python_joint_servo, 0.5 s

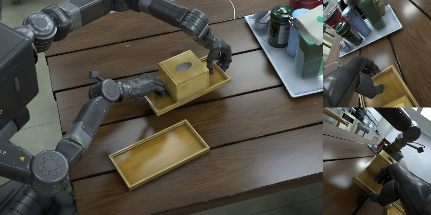R joints 80 -14 -91 87 -147 44 -133, 361 345 828, 13 36 -92, 32 87 38, 32, tips 15 23 125, 21 69 126, 4 70 125, -12 70 122, -28 72 109. L joints 69 78 -59 90 58 -81 75, 496 555 828, -2 -17 -99, -48 -86 16, 31, tips 15 -25 124, 21 -70 126, 4 -71 126, -12 -70 122, -28 -72 109. Torso joints 190. Camera 1062 -646 2077, -38 57 -73, 86 51 -5
right.servo_j([1.397, -0.243, -1.583, 1.513, -2.571, 0.768, -2.324])
right.gripper.move(0.032)
right.move_thumb(0.015, 0.023, 0.125)
right.move_index(0.021, 0.069, 0.126)
right.move_middle(0.004, 0.070, 0.125)
right.move_ring(-0.012, 0.070, 0.122)
right.move_little(-0.028, 0.072, 0.109)
left.servo_j([1.206, 1.355, -1.023, 1.576, 1.014, -1.406, 1.303])
left.gripper.move(0.031)
left.move_thumb(0.015, -0.025, 0.124)
left.move_index(0.021, -0.070, 0.126)
left.move_middle(0.004, -0.071, 0.126)
left.move_ring(-0.012, -0.070, 0.122)
left.move_little(-0.028, -0.072, 0.109)
torso.move(0.190)

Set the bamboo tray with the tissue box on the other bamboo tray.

right.servo_j([1.411, 0.006, -1.564, 1.756, -2.550, 0.764, -2.344])
right.gripper.move(0.015)
right.move_thumb(0.014, 0.053, 0.115)
right.move_middle(0.004, 0.069, 0.126)
left.servo_j([1.236, 1.227, -1.021, 1.716, 0.956, -1.579, 1.492])
left.gripper.move(0.016)
left.move_index(0.020, -0.059, 0.123)
left.move_middle(0.004, -0.059, 0.122)
left.move_ring(-0.013, -0.063, 0.120)
left.move_little(-0.027, -0.073, 0.109)
